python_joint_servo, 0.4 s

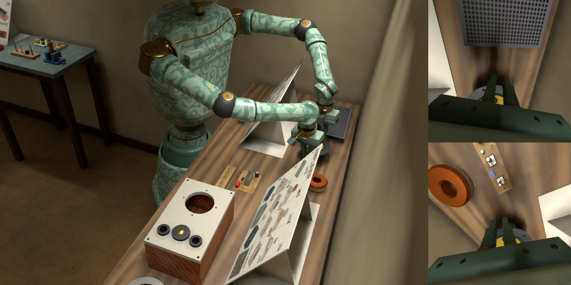R joints 84 0 -83 47 -128 86 109, 616 17 60, 8 19 -98, -100 -3 -9, 14. L joints 106 20 -125 72 -97 67 125, 605 160 63, 11 0 -99, 99 8 11, 15. Torso joints 273. Base. Camera 1004 -1048 963, -49 61 -62, 78 63 0
right.servo_j([1.458, -0.002, -1.454, 0.822, -2.232, 1.500, 1.907])
right.gripper.move(0.014)
left.servo_j([1.843, 0.349, -2.173, 1.261, -1.695, 1.163, 2.187])
left.gripper.move(0.015)
torso.move(0.273)
base.move(0.000, 0.000, 0.000)

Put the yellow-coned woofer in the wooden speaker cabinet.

right.servo_j([1.456, -0.020, -1.448, 0.806, -2.225, 1.492, 1.903])
left.servo_j([1.837, 0.338, -2.165, 1.258, -1.693, 1.154, 2.201])
